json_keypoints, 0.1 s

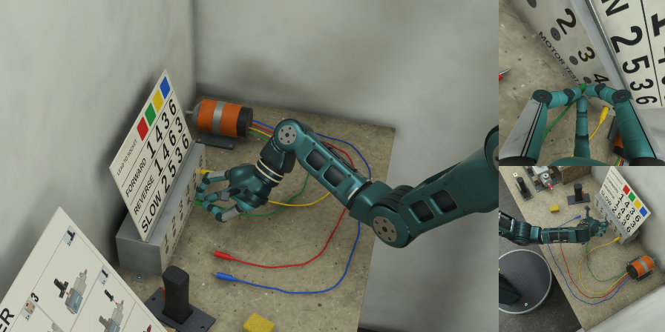R 558 -320 878, 75 -26 -61, 1 -92 40, 7, tips 0 -10 149, 13 8 151, -9 5 151. Camera 490 831 2063, -1 -73 -69, -100 0 1
{"arm": {"points": [468.7, -289.0, 952.2, 558.0, -307.7, 873.1, 558.2, -332.5, 883.9], "thumb": [0.0, -9.7, 148.8], "index": [13.1, 7.5, 151.4], "middle": [-9.2, 5.3, 151.1]}}

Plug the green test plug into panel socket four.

{"arm": {"points": [474.3, -290.7, 953.1, 563.6, -301.4, 870.6, 563.9, -342.2, 888.2], "thumb": [0.0, 16.0, 130.9], "index": [12.6, 7.7, 151.2], "middle": [26.6, -15.6, 115.1]}}
